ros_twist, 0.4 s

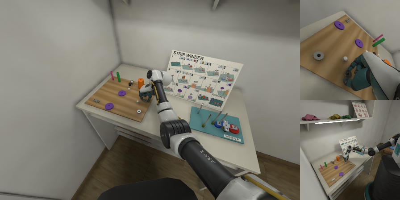R 648 -64 24, 0 1 -100, 50 87 0, 11, tips 15 29 125, 16 67 126, 6 43 74, -10 40 66, -21 39 59. Base. Head -8 43. Camera 102 -14 598, 68 -10 -72, -14 -99 1

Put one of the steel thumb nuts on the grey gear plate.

twist: {linear: {x: -0.004, y: -0.008, z: 0.042}, angular: {x: 0.00, y: 0.00, z: 0.00}}
gripper: {position: 0.000}
thumb: {thumb_x: 0.000, thumb_y: 0.023, thumb_z: -0.007}
index: {index_x: 0.002, index_y: -0.024, index_z: -0.006}
middle: {middle_x: 0.003, middle_y: 0.000, middle_z: -0.008}
ring: {ring_x: 0.000, ring_y: 0.000, ring_z: -0.008}
little: {little_x: 0.001, little_y: 0.001, little_z: -0.006}
cmd_vel: {linear: {x: 0.000, y: 0.000}, angular: {z: 0.000}}
head: {pan: 0.00, tilt: 0.00}
